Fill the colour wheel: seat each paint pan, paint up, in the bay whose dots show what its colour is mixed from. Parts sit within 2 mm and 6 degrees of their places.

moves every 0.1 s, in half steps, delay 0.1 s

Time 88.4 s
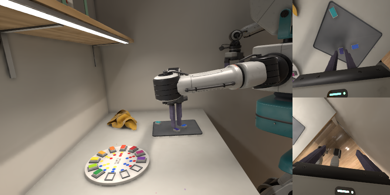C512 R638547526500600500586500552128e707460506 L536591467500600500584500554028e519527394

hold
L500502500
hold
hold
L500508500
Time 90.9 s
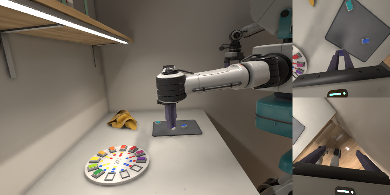C512 R638547526500600500586500552128e707460506 L526587453500600501580500560019e521524378

L443500411500490500500
L444500412499490501500
L444500412499488501500
L443500411500488500500
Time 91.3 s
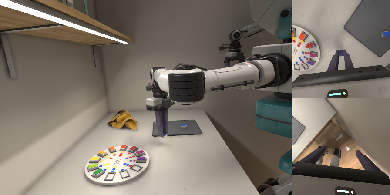C512 R638547526500600500586500552128e707460506 L514587433500600500575500566019e528520359

L444500410500490500500
L444500412499490501500
L444500412499490501500e530492463
L444502412500490500500e528496469
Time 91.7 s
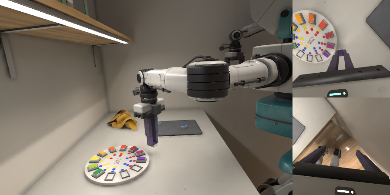C512 R638547526500600500586500552128e707460506 L502587413500600500569499572019e536516347

L444502415500490500500e524492476
L453506426499490501500e519494482
L464508441499490501500e509502490
L477508463499492501500e504502496
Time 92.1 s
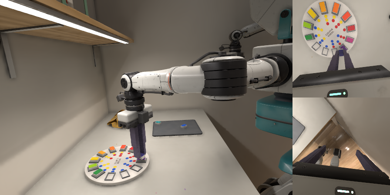C512 R638548526500600500586500552128e707460506 L490588395501600501563499577019e542515341

L489506482e500498500
L497506495
L499506499
hold
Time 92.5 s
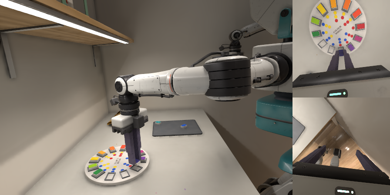C512 R638547526500600500586500552128e707460507 L487589390500600500560500580019e543515340

hold
L501502501
hold
hold
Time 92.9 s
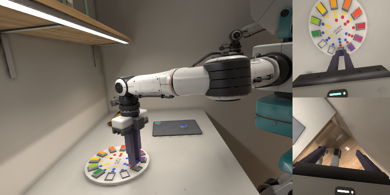C512 R638547526500600500586500552128e707460507 L487590390500600500561500580019e543515340

hold
L500506500
L500512500500498500500
L500516500
L500514500
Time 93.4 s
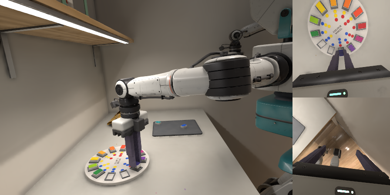C512 R638547526500600500586500552128e707460507 L487592390500600500560500580019e543515340

L500512500
L500510500
L500506500
L500506500
